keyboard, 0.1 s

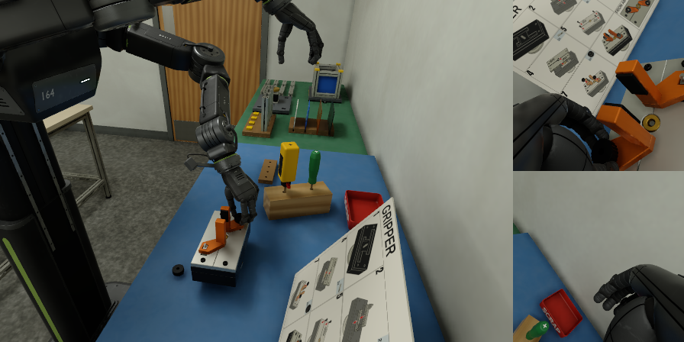R 97 130 728, 1 100 -1, 99 -1 13, 58, tips 12 4 105, 18 74 106, 3 75 106, -11 75 102, -23 77 91. L -29 461 555, 0 100 1, -70 -1 71, 21, tips 14 -25 104, 20 -58 105, 5 -58 105, -8 -34 53, -18 -33 48. Base. Camera 570, 1 51 86, 100 -3 0

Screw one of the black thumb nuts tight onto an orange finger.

L> d1 e8 x15
